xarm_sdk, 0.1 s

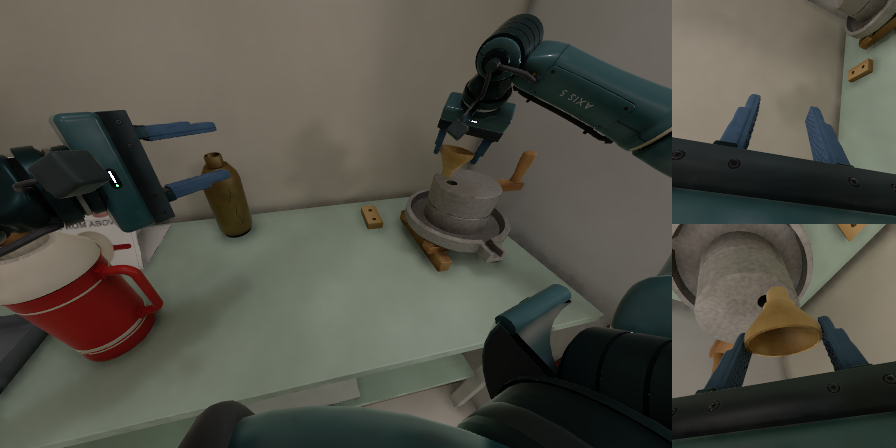R 448 -486 1077, 37 -32 -87, 79 60 11, 70. L 440 -5 1152, 49 -87 -8, -17 0 -99, 50. Base. Head -24 38. Camera 108 -36 1260, 72 -32 -62, -41 -91 0
right.set_servo_cartesian([448.1, -486.2, 1076.8, 172.8, 28.2, 123.8])
right.set_gripper_position(544)
left.set_servo_cartesian([440.4, -5.4, 1152.0, -94.7, -8.4, -150.2])
left.set_gripper_position(386)
base.move(0.0, 0.0, 0.0)
head.move(-24.3, 38.0)

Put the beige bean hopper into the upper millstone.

right.set_servo_cartesian([449.4, -513.8, 1071.9, 178.4, 33.7, 126.1])
right.set_gripper_position(467)
left.set_servo_cartesian([440.3, -5.4, 1151.9, -94.6, -8.4, -150.2])
